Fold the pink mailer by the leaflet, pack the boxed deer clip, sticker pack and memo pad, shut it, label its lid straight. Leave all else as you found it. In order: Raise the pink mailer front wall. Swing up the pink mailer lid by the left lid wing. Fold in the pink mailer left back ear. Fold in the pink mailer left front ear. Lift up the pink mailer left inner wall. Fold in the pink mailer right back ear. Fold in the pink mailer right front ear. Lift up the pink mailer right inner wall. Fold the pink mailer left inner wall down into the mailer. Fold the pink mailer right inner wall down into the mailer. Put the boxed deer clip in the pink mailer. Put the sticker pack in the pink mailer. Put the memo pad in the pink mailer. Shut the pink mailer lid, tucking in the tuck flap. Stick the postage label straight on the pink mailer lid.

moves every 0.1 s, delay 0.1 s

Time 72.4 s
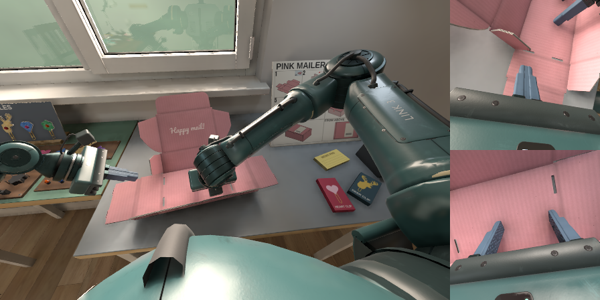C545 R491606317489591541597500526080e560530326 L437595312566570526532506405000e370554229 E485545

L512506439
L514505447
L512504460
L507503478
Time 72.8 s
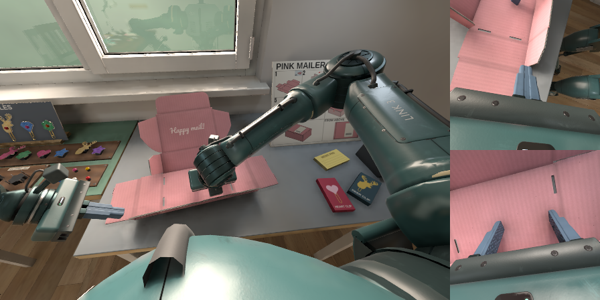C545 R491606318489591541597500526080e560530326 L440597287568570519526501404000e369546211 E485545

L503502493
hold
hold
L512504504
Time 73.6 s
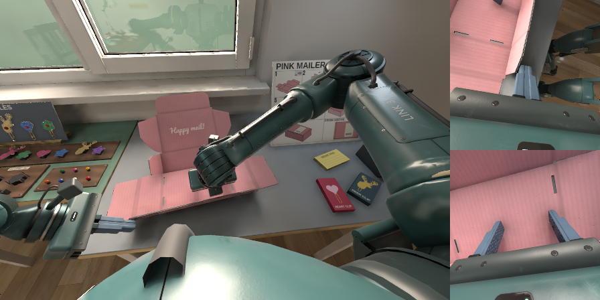C545 R491606318489591541597500526080e560530326 L449599284567572518526500403000e369549213 E485545

L502493529496499513500
L506494529496500514500
L511496528497500514500
L517500524497500512500
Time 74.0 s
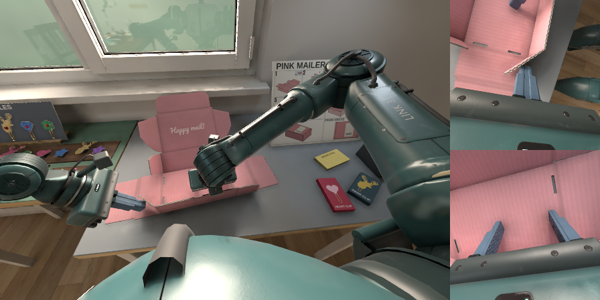C545 R491606318489591541597500526080e560529326 L451596295554583514526500403000e370553232 E485545

L521503519498500509500
L526506512499500505500
L528507506499499502500
L525507500
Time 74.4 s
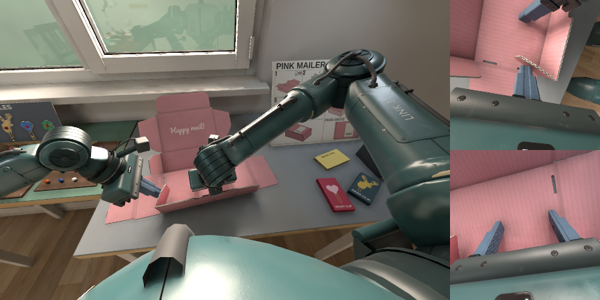C545 R491606318489591541597500526080e560529326 L460597303541590511526500403000e377556252 E485545

L519506497500500500500
L511504497
L499501499
L475496498501500497500
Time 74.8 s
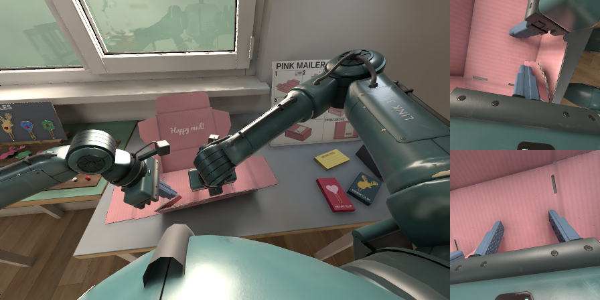C545 R491606318489591541597500526080e560529326 L468599302541591511526500404000e381558258 E485545

L452491496500499496500
L442490493496491501500e475481453
L442492492491481508500e484480466
L446497495487474514500e492483484
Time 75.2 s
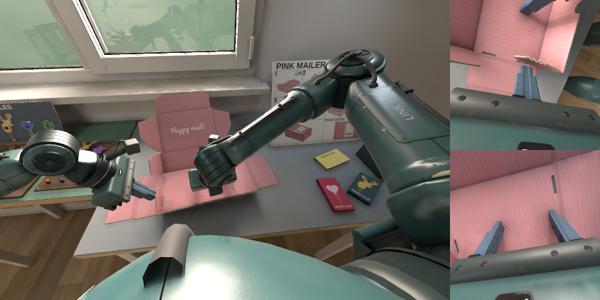C545 R491606318489591541597500526080e560529326 L452596300542590512531498405000e373554243 E485545

L449502500485470517500
L450508503487467517500
L452512504489466516500
L458513503492470513500
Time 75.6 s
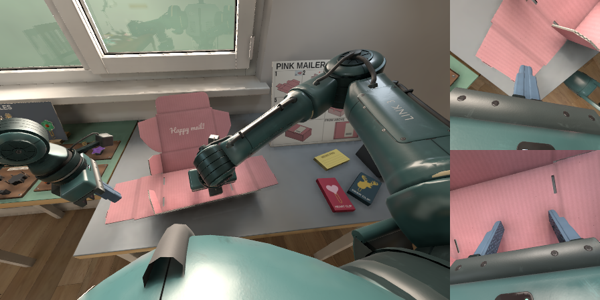C545 R491606317489591541597500526080e560529326 L430596299517598507568493427000e371548239 E485545

L469510503494477510500
L482506502496487506500
hold
L499501501
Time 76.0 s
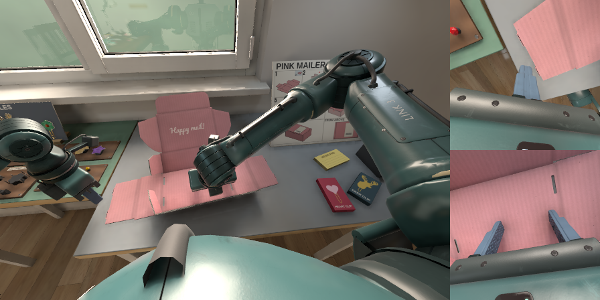C545 R491606318489591541597500526080e560529326 L416600300501600500589500455000e371549239 E485545

hold
L500503501500501502500
L500511502498501508500
L500519503496501514500
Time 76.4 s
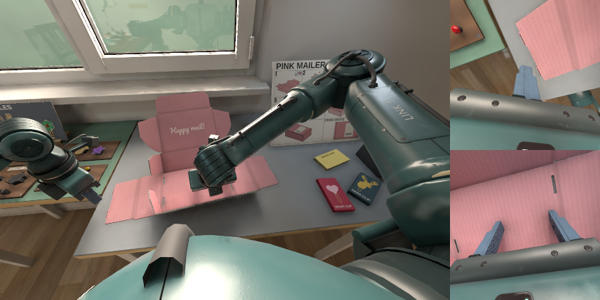C545 R491606318489591541597500526080e560529326 L416600300499600500589501455000e371549239 E485545

L500521503496501512500
L500517502498501506500
L502510501
L505504502
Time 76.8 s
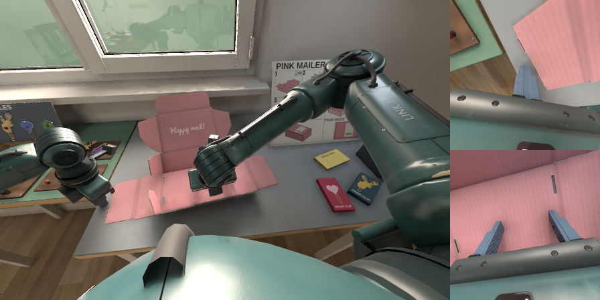C545 R491606318489591541597500526080e560529326 L416608300484599496588512453000e374552247 E485545

R501514500 L510505503
R500514499 L515505505
R499514499 L513505504e504500509
hold
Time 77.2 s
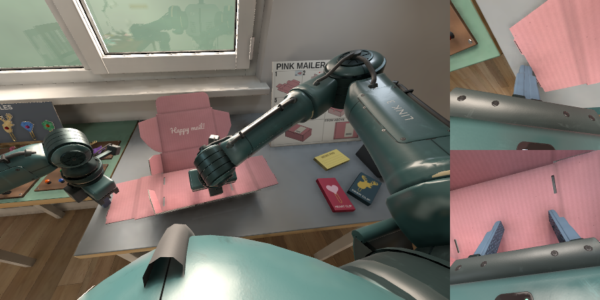C545 R491606318489590541597500526080e560530326 L417608301482598495588514454000e375552249 E485545

L510505503
hold
L509504503
L508501503
L507497503
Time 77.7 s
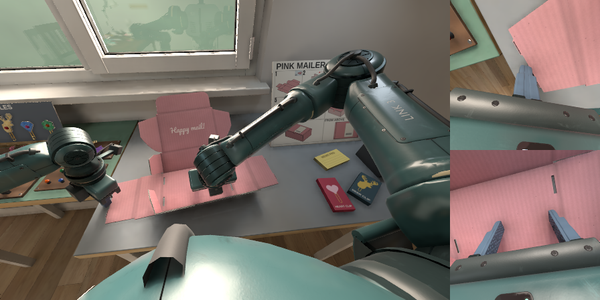C545 R491606318489590541597500526080e560530326 L418607301481598495588515454000e376551250 E485545

L507492503501501496500
L508488503
L510487503502501494500
L512487504502501492500
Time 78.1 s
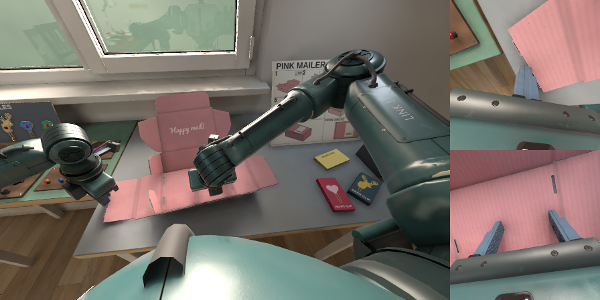C545 R491606318489591541597500526080e560529326 L418604301482598495588514454000e375550250 E485545

L515487504502501490500
L516488505503501490500
L516489505502501491500
L512490504502500492500
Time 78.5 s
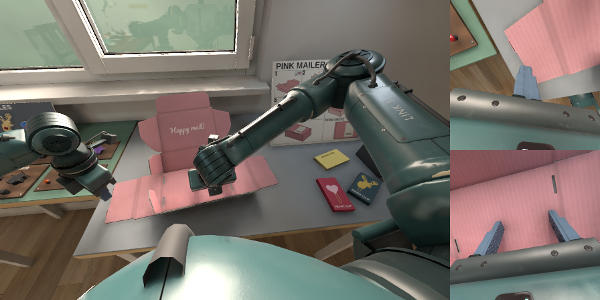C545 R490606318489591541597500526080e560529326 L423599302492600498588506453000e374549249 E485545

L508494503
hold
hold
hold
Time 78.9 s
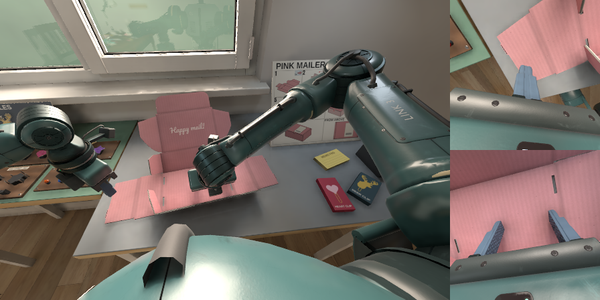C545 R490606318489591541597500526080e560529326 L426596303499600500589501454000e374549249 E485545

L499501501
hold
L498501501
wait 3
L483505497
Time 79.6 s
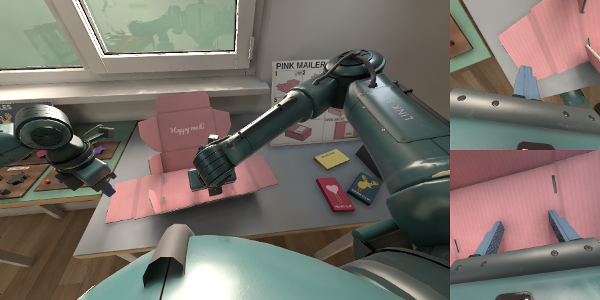C545 R490606318489591541597500526080e560529326 L426596303499600500589501454000e374549248 E485545

L469510494500500499500
L471516494
L484520498
L494514500
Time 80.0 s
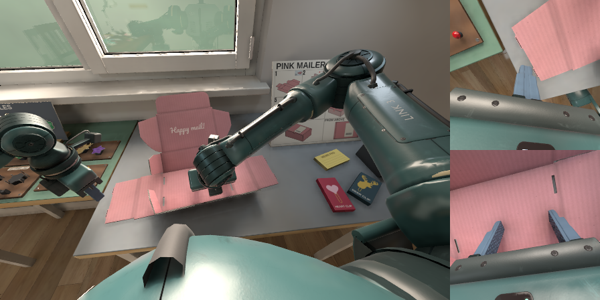C545 R491606318489591541597500526080e560529326 L417599301500600501589500454000e372549240 E485545

L498506500
hold
hold
hold
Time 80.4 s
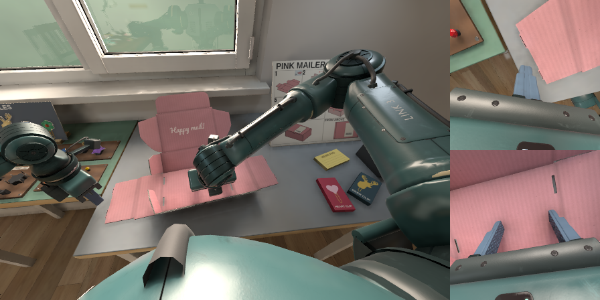C545 R490606318489591541597500526080e560529326 L415603300500600501589500454000e371550239 E485545

hold
hold
L500501502
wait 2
L500500501
hold
L500504501498500505500
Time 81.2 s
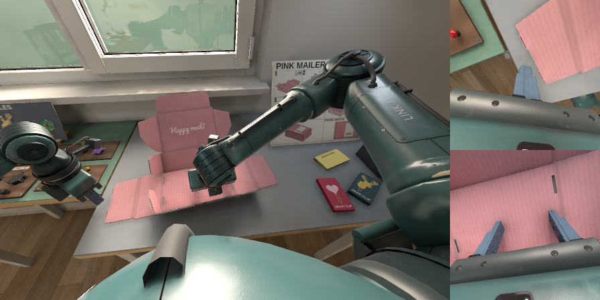C545 R490606318489591541597500526080e560529326 L415602300500600501589500454000e371550239 E485545

L500511501496500513500
L501515501496500515500
L500514501
L501511501
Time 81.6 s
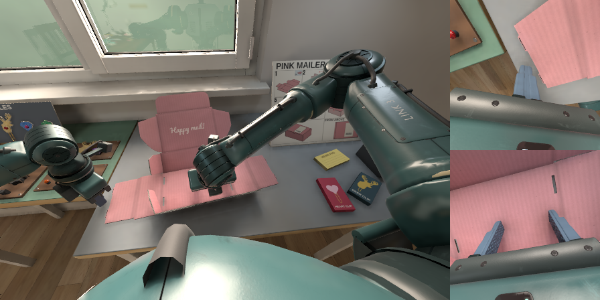C545 R490606317489591541597500526080e560529326 L416606300486599497588511453000e374551246 E485545

L503506502
L508505503499500500500e503499508
L513505504
L514505504
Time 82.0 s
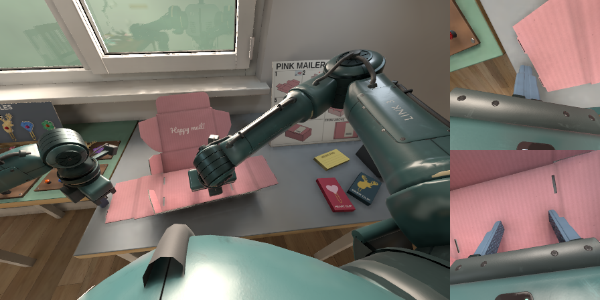C545 R491606318489590541597500526080e560530326 L416608301483598496588513454000e375552248 E485545

L511505503
hold
hold
L508501503
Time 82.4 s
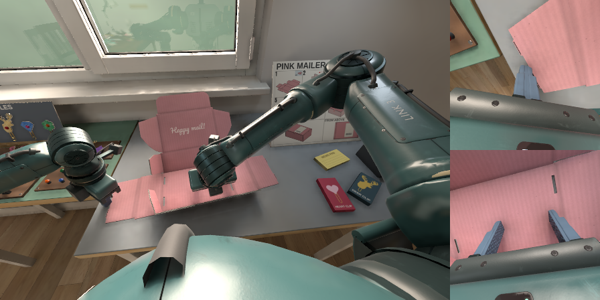C545 R491606318489590541597500526080e560530326 L418607301481598495588515454000e376552250 E485545

L507497502
L507492502501501496500
L508489503501501496500
L510488503501501494500
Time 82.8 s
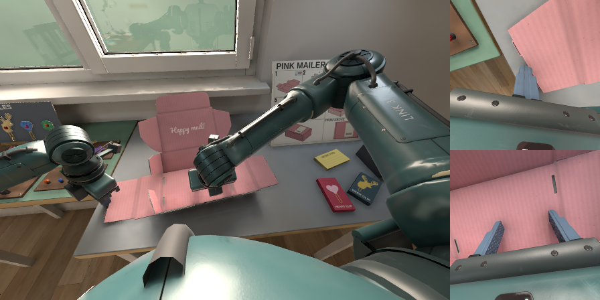C545 R491606318489591541597500526080e560529326 L418606301482598495588514454000e375551250 E485545

L512487504502501492500
L515487504502501491500
L516488505502501490500
L518490505502501490500
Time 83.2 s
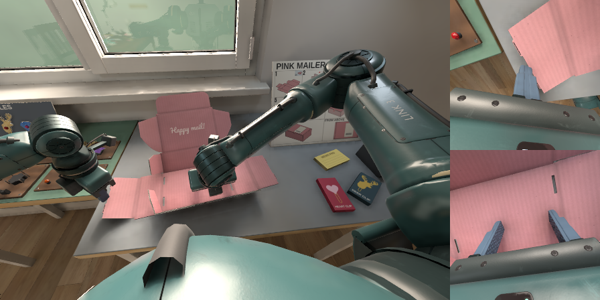C545 R491606318489591541597500526080e560530326 L420600302488599497588509454000e375549249 E485545

L519492505503501490500
L515497504
hold
L503504502
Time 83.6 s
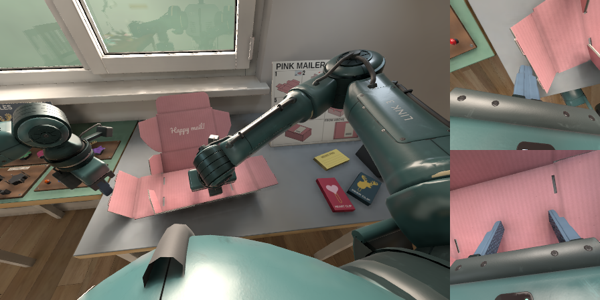C545 R490606318489590541597500526080e560530326 L425595303498600500589502454000e374549249 E485545

hold
hold
hold
hold
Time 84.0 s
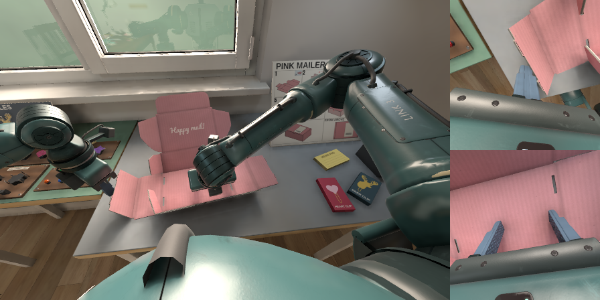C545 R490606318489591541597500526080e560530326 L426596303499600500589501454000e375549249 E485545

L483505497500500497500
L468510492501503495500
L471520490502515494500
L486528491503529495500
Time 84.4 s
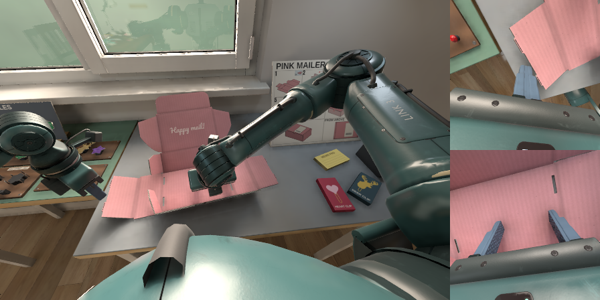C545 R491606318489591541597500526080e560529326 L418598301504600502587497450000e372549241 E485545

L499526497504535495500
L506517503506534493500
L513506507510532485500
L517498508513529477500
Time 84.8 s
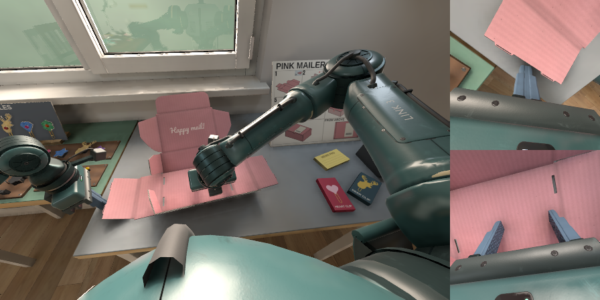C545 R490606317489591541597500526080e560530326 L418607299516599505553495415000e370551233 E485545

L517493508513520476500
L516491507511511478500
L516490506509507481500
L515488505507505483500e499498493
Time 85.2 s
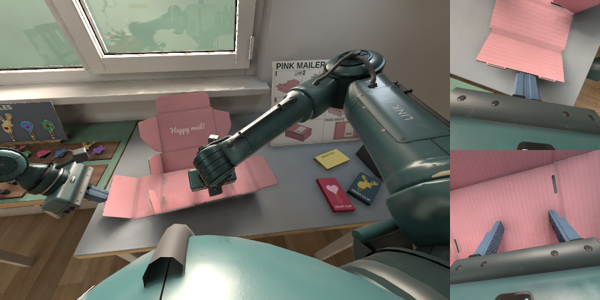C545 R491606318489591541597500526080e560530326 L425604302550586513528498404000e369552226 E485545

L515484505504503490500
L516479505501501498500
L520478505499500504500
L520480506498500507500
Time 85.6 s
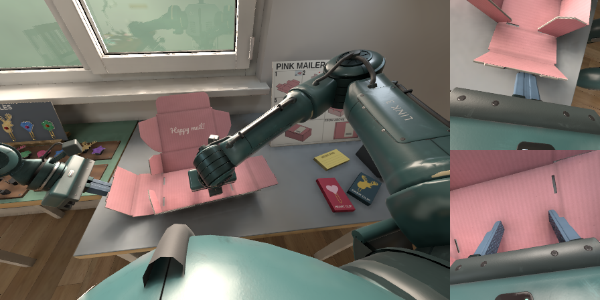C545 R491606318489591541597500526080e560530326 L432596304559579515525501403000e369551226 E485545

L521483507497500509500
L523486508497500510500
L524488509497500512500
L524490509496500513500
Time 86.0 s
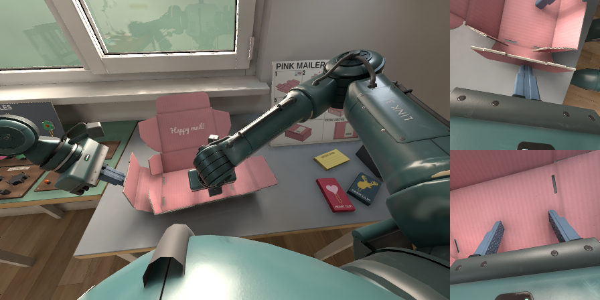C545 R490606318489591541597500526080e560530326 L441589306547587512525500403000e371550237 E485545

L525493509496500513500
L526497510497500513500e520490544
L526500510497500513500
L525502509496499513500
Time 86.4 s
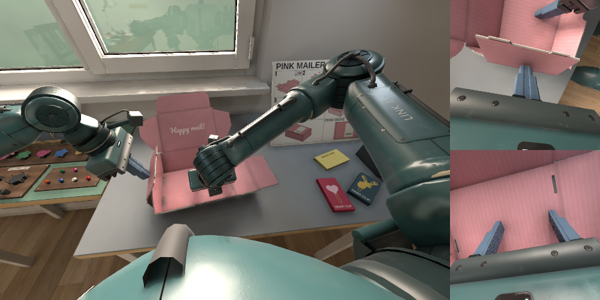C545 R490606318489591541597500526080e560530326 L452586310529595508524501403000e378548256 E485545

L522503508497499511500
L517502507498500509500
L509501505
L502499502
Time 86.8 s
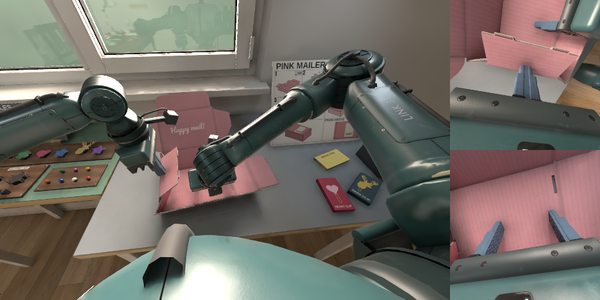C545 R490606318489591541597500526080e560530326 L460586313513599504525501403000e388544271 E485545

L490488498499499500500
L481475496499497501500
L479465496499495502500
R500513500 L485465497498491504540
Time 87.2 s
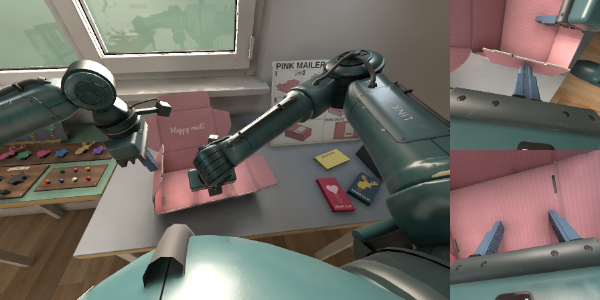C545 R490606318489591541597500526080e560530326 L456579311512599504528500404000e388541270 E485545

R500505499 L497478501497479504500
R500493499497501499460 L508494504497468502500e509487509
R501471499498500500460 L513501504497463502500
R504449500499497500460e517467492 L514501503498461502500
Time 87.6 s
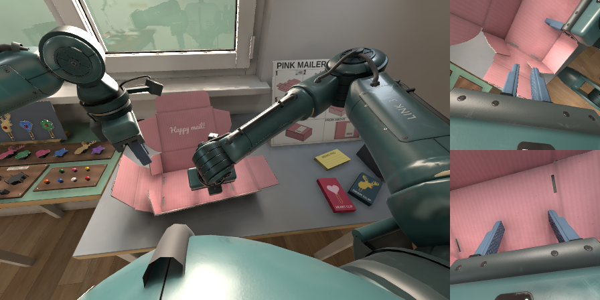C545 R491604317490592539597500525074e560529325 L456571311506600502559498419025e389534271 E485545

R516447502498489499460 L514503503498461502500
R529455505496479499460 L513506503498461502500
R539469509495472499460 L514510503498461501500
R543481513496468499460 L514515502498461501500
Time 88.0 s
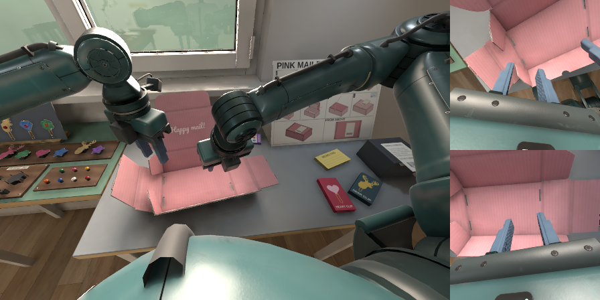C545 R499583318483593532589501545038e576517320 L461572313501600501593500464040e395531276 E485545

R539496523499466502466 L513527500499462500500
R534507531502467505500 L512539499500465500500e507512506
R526514533504473507500e541524471 L508551499500474500500
R518514529505480507500 L504554500500484500500
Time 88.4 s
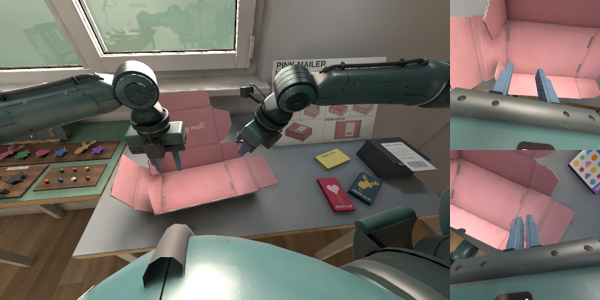C545 R515581329465592519559505580002e606525307 L467585313499600500599500515040e398534280 E485545

R509509517504489504500 L502549499
R503504506 L500540500
R500501501500499499500 L500528500
L500518500
